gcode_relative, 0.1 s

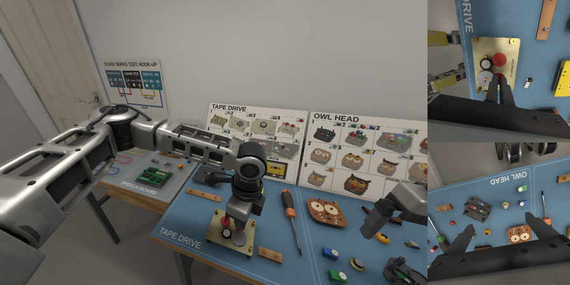R 384 -281 132, 0 0 -100, 0 100 0, 110. L 371 32 55, 0 1 -100, 98 -21 0, 6. Base. Camera 126 28 435, 83 27 -49, 31 -95 0

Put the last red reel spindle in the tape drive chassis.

T2 G91 G1 X0.0 Y0.0 Z-0.4 A0.0 B0.0 C0.0 S0.3
